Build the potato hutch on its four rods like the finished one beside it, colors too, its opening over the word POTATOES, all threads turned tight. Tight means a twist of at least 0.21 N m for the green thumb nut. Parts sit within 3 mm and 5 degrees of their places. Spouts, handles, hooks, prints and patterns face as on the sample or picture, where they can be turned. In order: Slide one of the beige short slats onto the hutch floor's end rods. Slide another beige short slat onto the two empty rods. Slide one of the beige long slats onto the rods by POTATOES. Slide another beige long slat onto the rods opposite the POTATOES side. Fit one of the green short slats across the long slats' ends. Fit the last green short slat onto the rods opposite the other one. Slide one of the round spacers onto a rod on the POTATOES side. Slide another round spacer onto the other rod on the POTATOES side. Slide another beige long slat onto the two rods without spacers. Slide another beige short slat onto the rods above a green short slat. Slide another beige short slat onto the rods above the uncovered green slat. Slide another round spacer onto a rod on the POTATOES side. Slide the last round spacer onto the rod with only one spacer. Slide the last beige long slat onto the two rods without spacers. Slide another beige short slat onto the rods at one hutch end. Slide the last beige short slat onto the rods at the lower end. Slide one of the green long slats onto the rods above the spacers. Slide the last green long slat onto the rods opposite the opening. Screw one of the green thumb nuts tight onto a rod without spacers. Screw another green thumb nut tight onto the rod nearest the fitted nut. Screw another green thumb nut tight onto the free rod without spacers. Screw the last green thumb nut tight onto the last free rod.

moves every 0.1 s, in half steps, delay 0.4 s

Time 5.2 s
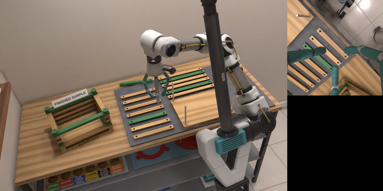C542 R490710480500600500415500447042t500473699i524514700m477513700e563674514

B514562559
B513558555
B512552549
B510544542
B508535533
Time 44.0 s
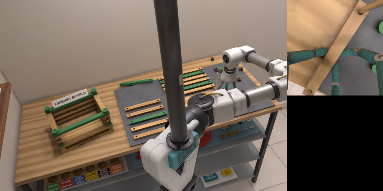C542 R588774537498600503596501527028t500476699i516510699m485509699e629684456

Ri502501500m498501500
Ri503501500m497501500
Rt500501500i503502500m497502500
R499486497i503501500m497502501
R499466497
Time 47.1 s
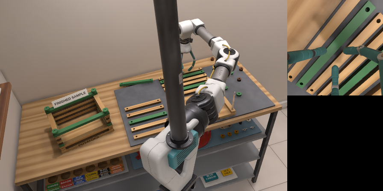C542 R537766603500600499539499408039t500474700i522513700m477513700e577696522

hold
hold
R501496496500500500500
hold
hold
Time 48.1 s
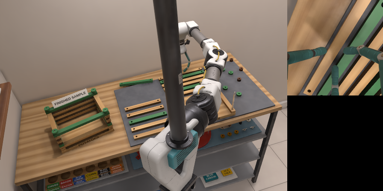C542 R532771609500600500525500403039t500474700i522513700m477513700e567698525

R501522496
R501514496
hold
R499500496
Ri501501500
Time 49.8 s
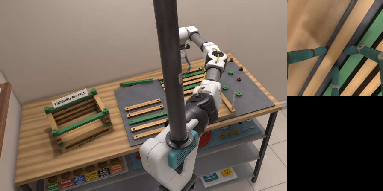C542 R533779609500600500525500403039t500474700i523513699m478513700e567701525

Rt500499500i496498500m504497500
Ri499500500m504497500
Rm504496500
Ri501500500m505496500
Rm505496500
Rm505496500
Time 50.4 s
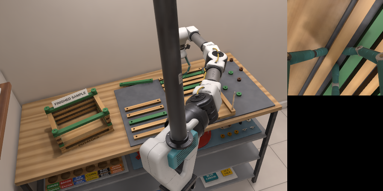C542 R533779609500600500525500403032t500476700i519511700m482511700e567701525

Rm506496499
Rm506495499
Rm506495499
Rt500503499i498499499m503497498
Rt500506498i495497498m504496497
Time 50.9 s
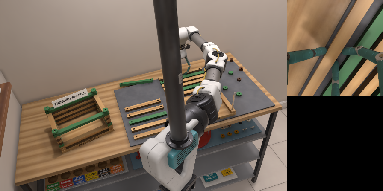C542 R533779609500600500525500403030t500474700i519511700m487508701e567701525

R499494496
R499478496t500504499m504495498
R501456492i499499500
R506428477
R510410453
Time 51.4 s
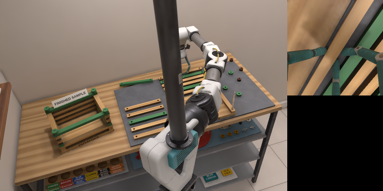C542 R533779609500600500525500403025t500475699i516509698m491508700e567701525

R519404424
R525408401
R529412387
R529414383
R529416383
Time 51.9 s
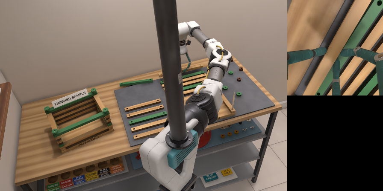C542 R534768605500600500525500403024t500474699i515509698m491508699e572698524

R529416383
R529416383
R530418381e566474439
R531426377e563480435
R533440372
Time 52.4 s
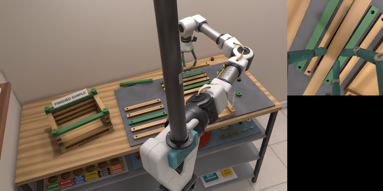C542 R540750582500600501525501403024t500474699i515509698m492508699e593690512

R532460367
R534478362
R534490362
R535494360
R535496360e557490389
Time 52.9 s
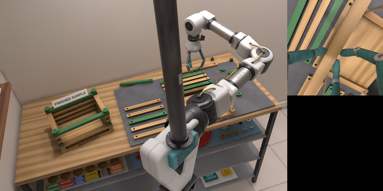C542 R546735557500600501525501403024t500474699i515509698m492508699e608684498

R535498360e550492384
R534498362e546478370
R533500365e537470365
R528506385e528478380
R520512414e521496406
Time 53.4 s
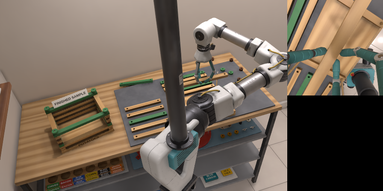C542 R554734529500600501525501403024t500474699i515509698m492508699e621679477

R512512449
R504506476
hold
hold
hold
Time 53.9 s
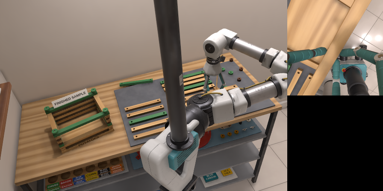C542 R560735505500600501525501403024t500474699i515509698m492508699e629675451

hold
R498498499
R497498501
R497500501
hold
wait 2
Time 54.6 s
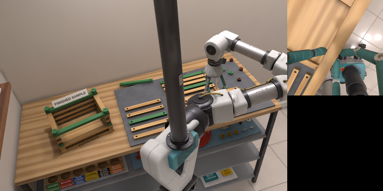C542 R561736503500600500525500403024t500474699i515509698m492508699e630675448

R495502496503502497500
R494506494505504493500
R494510494
R495512496
R497514497501500498500
R499516497
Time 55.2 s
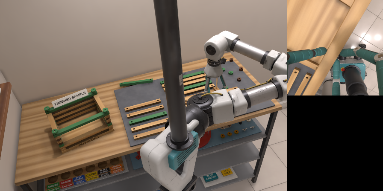C542 R560737504500600500525500403024t500474699i515509698m492508699e630675449

R499520497
R499522497
R497516497
hold
hold
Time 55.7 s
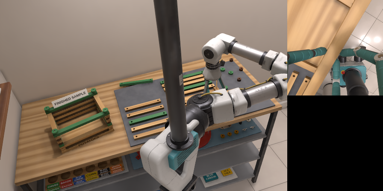C542 R560740503503600502524501403024t500474699i515509698m492508699e629675449

R498498499
hold
hold
R498518499
R499542497e503514497
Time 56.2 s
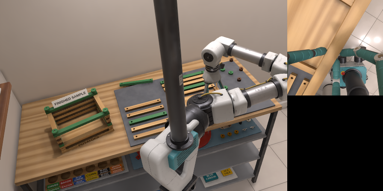C542 R560743503503600502524501403024t500474699i515509698m492508699e629675449

R499572497
R498590499
R498600499
R499598497e497512514
R499580497e500512511
R499558497e502512507
R499532497
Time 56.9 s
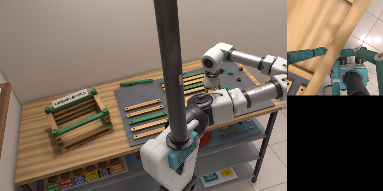C542 R560753503503600502524501403024t500474699i515509698m492508699e630676450

hold
hold
hold
hold
R498498499m502496499
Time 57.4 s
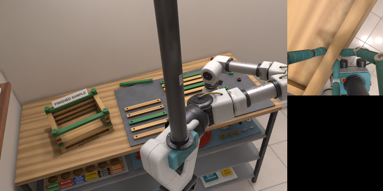C542 R560769503503600502524501403024t500474699i515509698m492508699e629678452

Rt500502500i503502501m496500500
Rt500501500i506504501m489504500
Rt500499500i507504501m487505500
Rm487504500
Rm494502500
R498486499
R498470499t500501500m501500500
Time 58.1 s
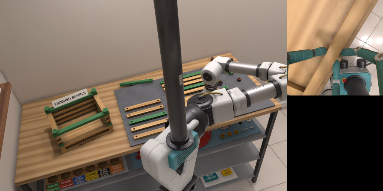C542 R560770503503600502524501403028t500474700i517510699m488509699e629678452

R492458516
R485456548
R477466583e483510577
R470482608e475518599
R468496620499500502500e469520606
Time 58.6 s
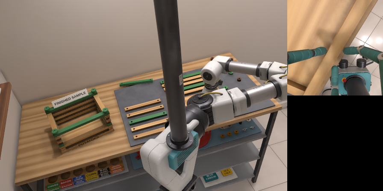C542 R560768503503600502524501403040t500474699i522513699m477513699e629678452

R467504624e462520607
R467506624e457520604
R465508623e451522602
R465508623502498501500
R467508624501498503500
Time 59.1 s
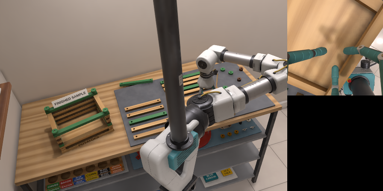C542 R556763520503600501524501403039t500474699i522513699m477513699e626680467

R468508625
R469508623
R467510622
R467512622502500501500
R467514622
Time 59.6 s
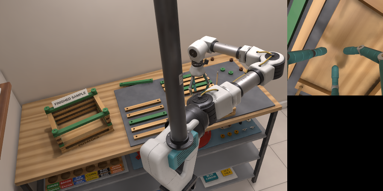C542 R549765546502600500524500403039t500474699i522513699m477513699e615684488

R469518618501498503500
R471516606
R476512585
R484506558
hold
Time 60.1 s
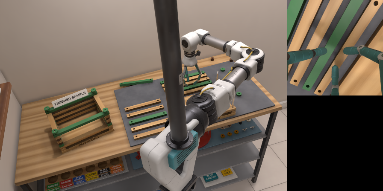C542 R542768573501600500525499403039t500474699i522513699m477513699e601689506

hold
hold
hold
hold
hold
